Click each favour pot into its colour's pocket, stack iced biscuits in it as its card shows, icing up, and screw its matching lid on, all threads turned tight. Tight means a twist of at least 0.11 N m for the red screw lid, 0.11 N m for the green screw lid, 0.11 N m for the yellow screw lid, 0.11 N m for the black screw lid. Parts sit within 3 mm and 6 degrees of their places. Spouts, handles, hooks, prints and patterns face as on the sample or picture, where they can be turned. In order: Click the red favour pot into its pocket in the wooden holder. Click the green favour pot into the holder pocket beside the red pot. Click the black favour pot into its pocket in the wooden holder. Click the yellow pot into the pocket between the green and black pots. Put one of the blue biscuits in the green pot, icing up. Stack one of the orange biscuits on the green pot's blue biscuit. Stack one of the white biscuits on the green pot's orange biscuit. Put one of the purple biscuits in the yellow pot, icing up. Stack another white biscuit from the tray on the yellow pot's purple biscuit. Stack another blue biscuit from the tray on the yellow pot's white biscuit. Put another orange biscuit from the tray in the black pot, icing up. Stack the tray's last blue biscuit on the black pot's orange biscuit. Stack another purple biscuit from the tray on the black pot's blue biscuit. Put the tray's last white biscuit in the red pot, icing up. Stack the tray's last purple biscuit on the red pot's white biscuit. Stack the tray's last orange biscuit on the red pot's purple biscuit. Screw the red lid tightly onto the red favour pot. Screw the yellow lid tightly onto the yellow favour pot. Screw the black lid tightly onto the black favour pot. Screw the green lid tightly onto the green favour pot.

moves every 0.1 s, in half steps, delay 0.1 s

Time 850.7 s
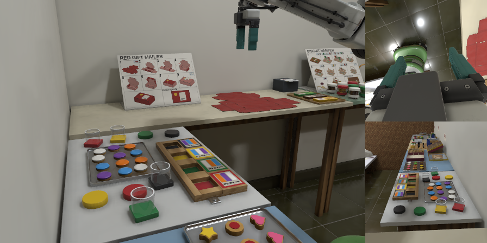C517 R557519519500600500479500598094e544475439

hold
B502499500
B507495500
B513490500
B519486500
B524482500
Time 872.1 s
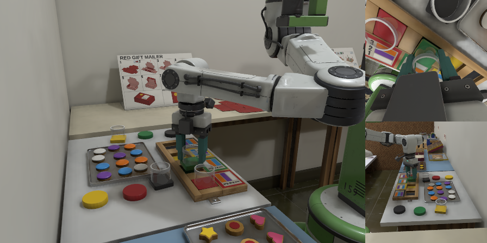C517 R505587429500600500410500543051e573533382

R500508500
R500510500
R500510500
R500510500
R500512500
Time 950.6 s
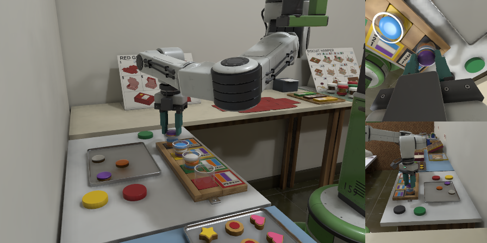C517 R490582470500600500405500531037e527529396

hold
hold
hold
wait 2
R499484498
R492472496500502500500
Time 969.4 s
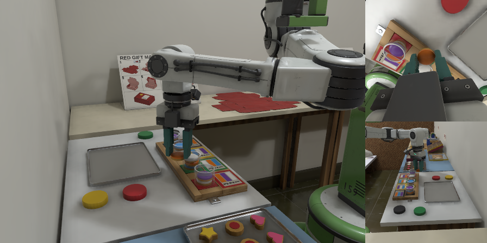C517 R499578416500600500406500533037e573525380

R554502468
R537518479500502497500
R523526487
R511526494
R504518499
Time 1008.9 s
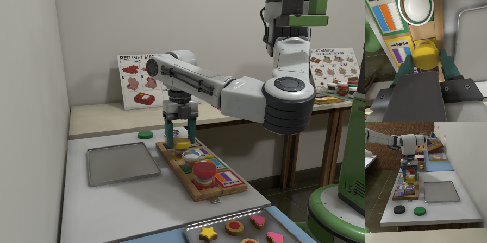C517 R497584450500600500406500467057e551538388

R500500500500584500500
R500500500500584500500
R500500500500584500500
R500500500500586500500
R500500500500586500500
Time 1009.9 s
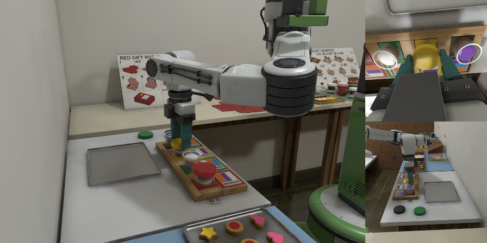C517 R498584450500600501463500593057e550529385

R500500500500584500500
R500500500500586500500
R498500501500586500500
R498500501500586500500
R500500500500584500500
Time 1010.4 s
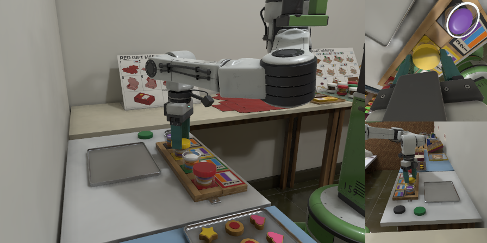C517 R498584449501600500540499592057e549524385

R500500500500584500500
R500500500500586500500
R501500502500586500500
R501498502500584500500
R501498502500584500500e498498501
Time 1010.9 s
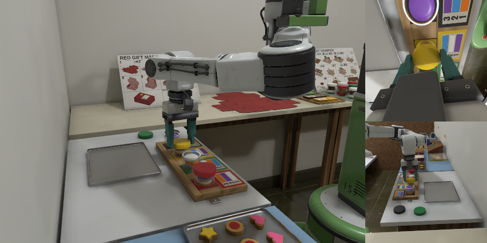C517 R498584449500600500593500536057e548520384

R500498500500586500500
R500498500500586500500e500500500
R500498500500586500500e500502500
R500498500500584500500e502502499
R500498500500584500500e502500499
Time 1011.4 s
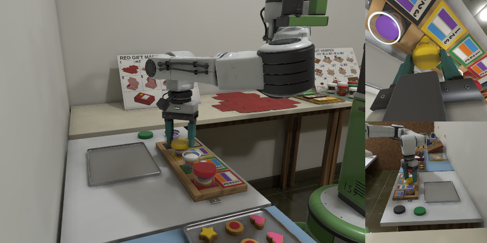C517 R497584449500600500591500459057e548520384

R500498500500586500500
R501498502500586500500e502500499
R500498500500584500500e501506502
R500498500500580500500
R500498500500566500500e502498499
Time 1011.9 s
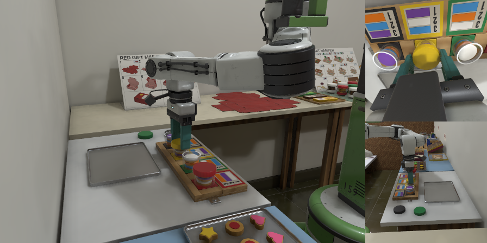C517 R497584449500600500536500407057e548520384

R500498500500550500500
R502498499500536500500
R502498499498522501500
R502498499498510501500
hold
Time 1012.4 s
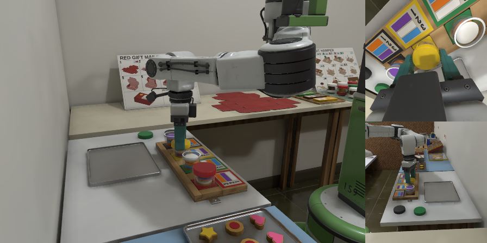C517 R497584450499600500493500400057e548519384

R500498500499500498500
hold
hold
R502498499500502500500e504508499
R502498499500510500500
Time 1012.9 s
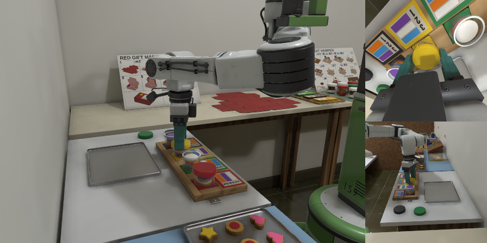C517 R497584450500600499492499400057e547519384

R500498500502516499500
R501498502502516499500
R501498502500512500500
hold
hold
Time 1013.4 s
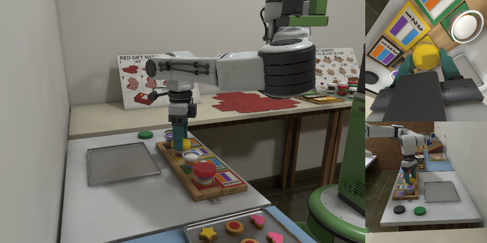C517 R497584450500600500481500402057e548520384

R500498500500502500500
R502498499499510498500
R502498499499516498500e500504500
R500498500500516500500
R501498502500512500500
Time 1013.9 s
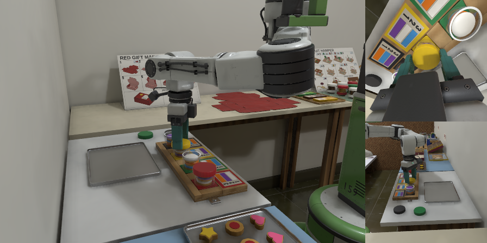C517 R497584450500600500474500404057e548520384

R501498502500508500500
hold
hold
R500498500500500500506
hold
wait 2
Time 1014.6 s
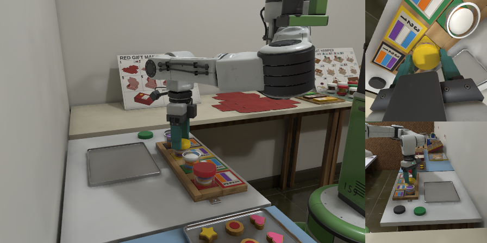C517 R497584450500600500468500405057e548520384

hold
hold
R502500499500494500500
R502500499500480500500
R501500502500462500500
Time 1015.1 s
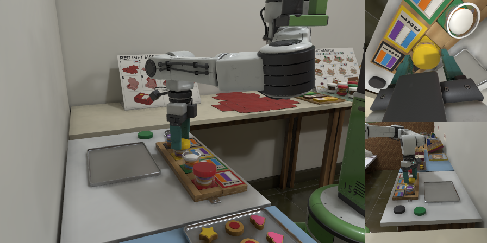C517 R497584449500600500469500405063e548520384

R500500503500438500500
R498500501500418500500
R499498498500402500500e504520502
R500500500500394500500
R500500500500390500500
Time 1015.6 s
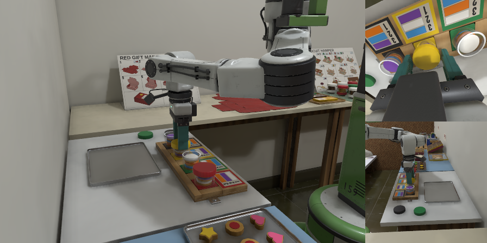C517 R497584450500600500530500405063e549525385

R500498500500388500500
R502498499500388500500e506526505
R501500502500390500500
R500500500500390500500
R500500500500390500500e501506502
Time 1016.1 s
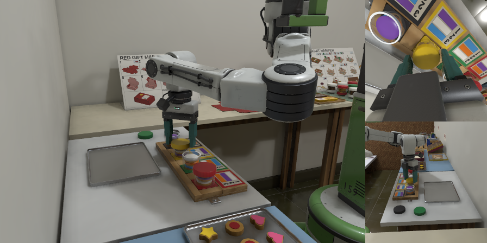C517 R497584450500600501597500476063e550533386

R500500500500388500500e499492498
R500500500500388500500
R500500500500390500500e498500501
R501498502500390500500e497494500
R500498500500390500500e497502502
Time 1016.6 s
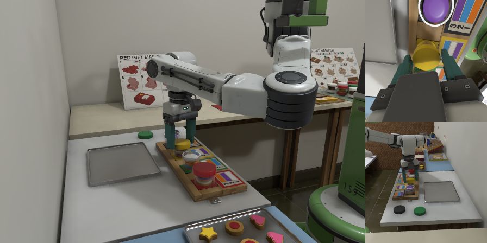C517 R497584449500600501571500571063e551535387

R500500500500390500500e497494500
R500500500500388500500e497496500
R500498500500390500500e498500501
R500500500500396500500e497494500
R500500500500406500500
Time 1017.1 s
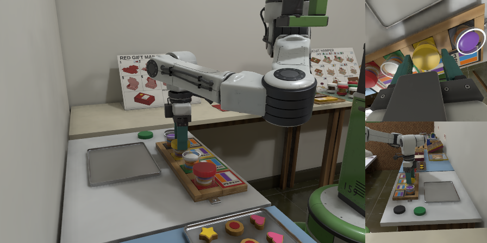C517 R497584449500600500477500597063e550534387

R500500500500426500500e501510502
R500498500500450500500
R501498502500474500500
R501500502500488500500
hold
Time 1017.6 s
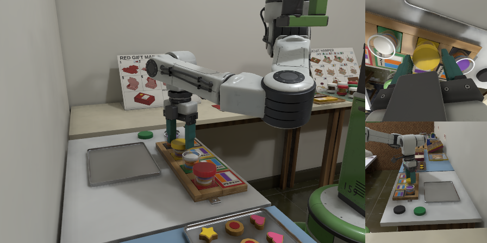C517 R497584450500600500426500568063e550535387

hold
R500500500500502500492
hold
hold
hold
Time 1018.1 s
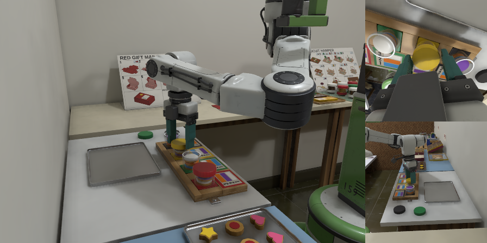C517 R497584450500600499426500567058e550536387

hold
R500498500500510500500
R500498500500526500500
R500498500500550500500
R500498500500572500500
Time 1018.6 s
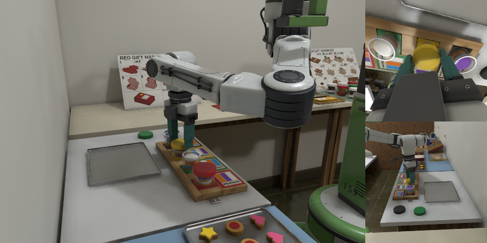C517 R498584449500600499435500576057e550535387

R500498500500582500500
R500498500500584500500
R500498500500584500500
R500498500500586500500
R501498502500586500500
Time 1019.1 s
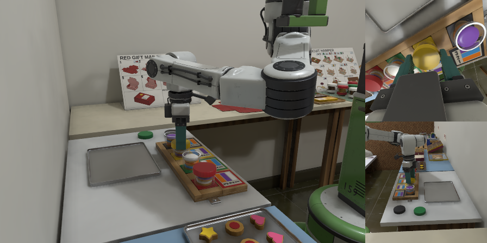C517 R498584449500600500505500600057e550530386

R501498502500584500500
R501498502500584500500
R500498500499586498500
R500498500499586498500
R500498500500586500500
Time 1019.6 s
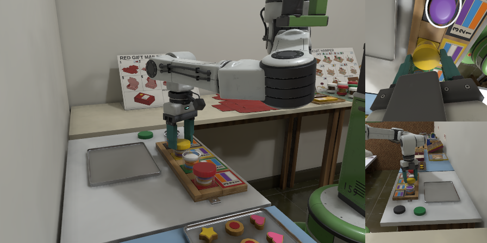C517 R498584449500600500575500566057e549525385

R500498500500584500500
R501498502500584500500
R501498502500586500500
R501498502500580500500
R500498500500570500500
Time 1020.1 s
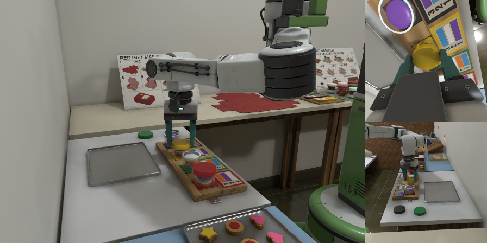C517 R498585449499600500600501494057e548521384

R500498500500560500500
R500498500500552500500e500500500
R500498500500548500500
R500498500500546500500e500506503
R500498500500546500500
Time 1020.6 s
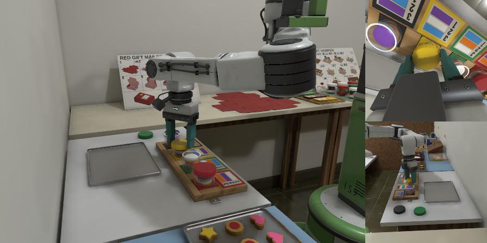C517 R497585449499600500584501445057e548520384

R500498500500546500500
R500500500500492500500
hold
hold
hold
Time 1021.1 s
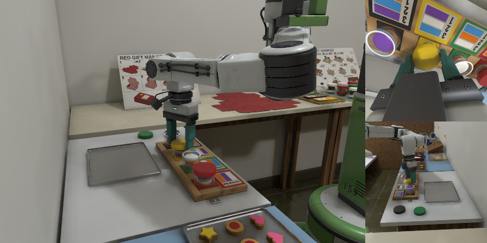C517 R497585449499600500578501438057e548521384

hold
R500500500500502500500
R500500500500514500500
R500500500499526498500
R501500502499528498500
R500500500500524500500
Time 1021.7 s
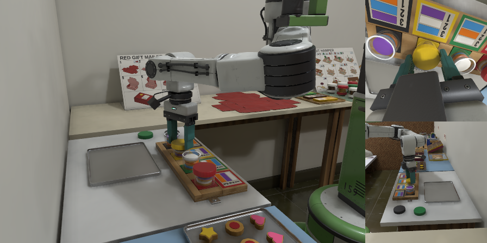C517 R497585449500600500570500429057e548520384

R500498500500514500500
hold
hold
R501498502500502500507
hold
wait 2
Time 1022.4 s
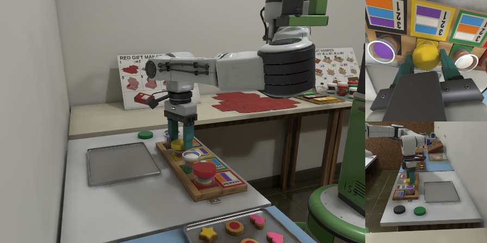C517 R497585449500600500564500423057e548520384

hold
hold
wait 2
R500484500e503510500
R500468503500498500500e502506499
R498466517500490500500e485498504
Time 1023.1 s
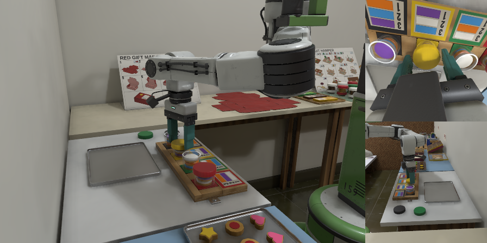C517 R497583450500600500564500423064e548520384

R495474536500478500500
R491488560500452500500
R488500580500426500500
R485506592500410500500
R486506594500404500500e409528562
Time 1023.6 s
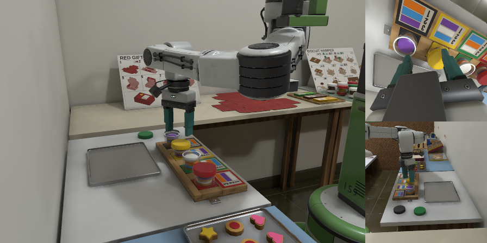C517 R496578462500600500586500449064e536523390

R485506595500404500500e413526567
R486506594500404500500e419528572
R486506594500404500500e426532577
R486506594501404502500e431524578
R486508587501410502500e439512575
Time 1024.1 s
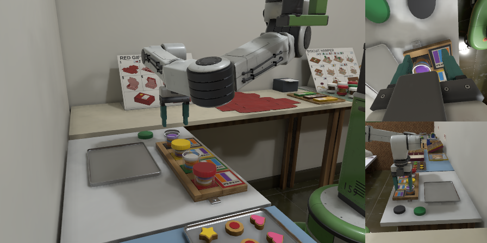C517 R492580487500600500594500534064e513531408

R489510577500420500500e451516568
R490518563500432500500e467522558
R493526546501442502500
R496530528501454502500
R498530514500464500500
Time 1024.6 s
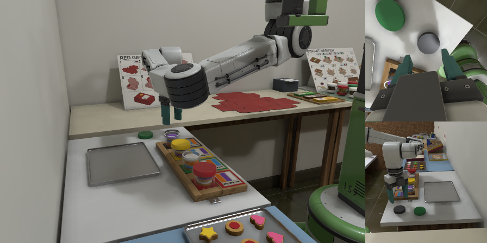C517 R489584506500600500550500586064e502536425

R499520506500478500500
hold
hold
hold
R500510500
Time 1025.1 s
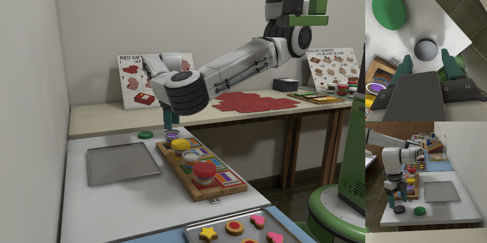C517 R488589508500600500534500594064e502540427

R500520500
R500528500
R500528500
R502524499
R502518499
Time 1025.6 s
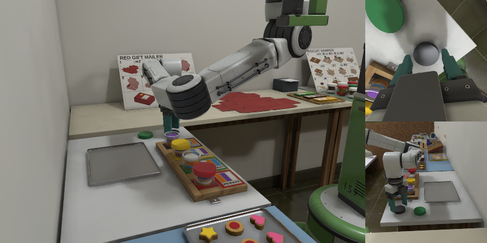C517 R488594507500600500535500594064e503543427

R500510500
hold
hold
R500500500500500500492
hold
hold
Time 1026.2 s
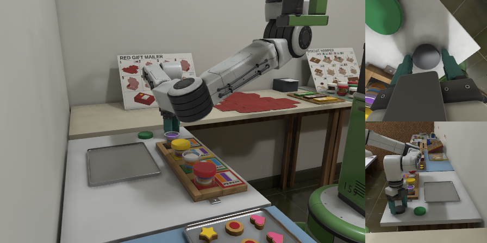C517 R488597507500600500535500594064e504544427

hold
hold
hold
R500482500
R500466497500496500500e492480496
R501458484500480500500e497478487
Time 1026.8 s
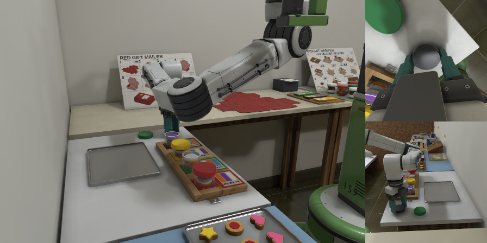C517 R488594507500600500534500594058e504544427

R501458469500460500500e504468472
R502460453500432500500e514464456
R503462445500412500500e520454444
R504466439500404500500e528466445
R504468439500402500500e535480448
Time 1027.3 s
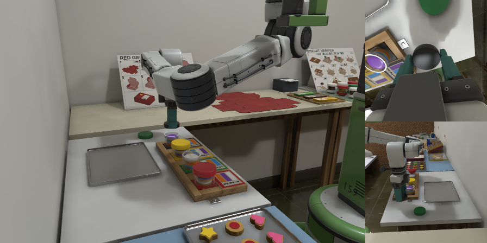C517 R489584496500600500479500598058e506535418

R501468439500400500500e534464449
R504466439500402500500e538470448
R504468439500404500500e539466452
R503472442502408499500e540458454
R503482448500418500500e538474464
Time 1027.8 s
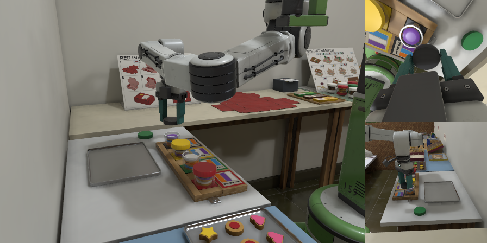C517 R490575480500600500410500544058e516527404

R501494456500432500500e536500472
R501512469500438500500e529518482
R502526476500442500500e526524488
R500534487500448500500e518526494
R501530494500456500500
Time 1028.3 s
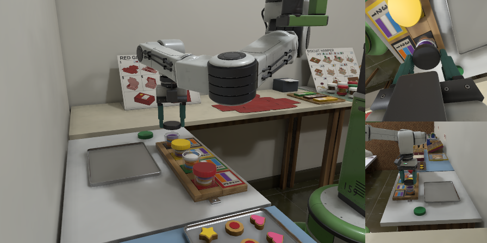C517 R490578471500600500401500485058e525527397

R502518499500474500500
hold
R500500500
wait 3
R500500500
R500502500
R500508500
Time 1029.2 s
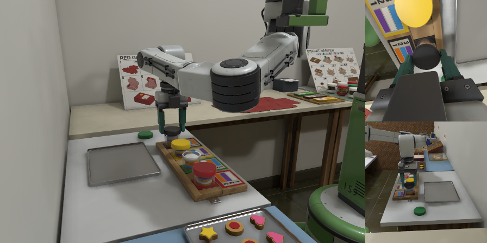C517 R490581470500600500405500469058e527530397

R500512500
R500510500
R500508500
R500506500500508500500
R500502500500522500500
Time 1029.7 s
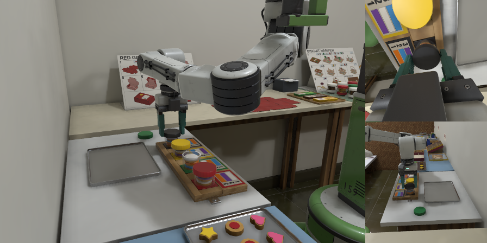C517 R490584470500600500405500469058e527532397

R500502500500536500500
R500500500500544500500
R500500500500540500500
R500500500500530500500
R500500500500518500500
